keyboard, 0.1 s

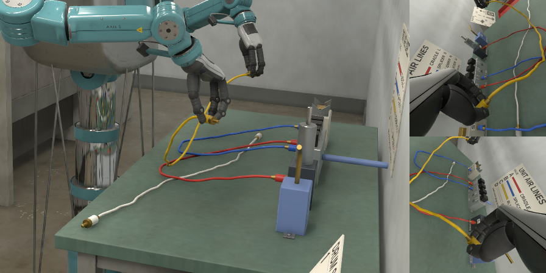R 29 352 1322, 11 99 -12, 76 0 65, 12, tips 15 31 124, 21 58 125, 4 59 125. L 161 353 1847, 17 98 5, -35 1 94, 12, tips 15 -31 124, 22 -58 125, 5 -59 125. Base. Camera 567, 2 29 96, 100 -6 0

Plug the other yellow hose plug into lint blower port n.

R> d5 r2 s3 q4 x12 L> r1 s24 e4 x12 thumb -1 1 1
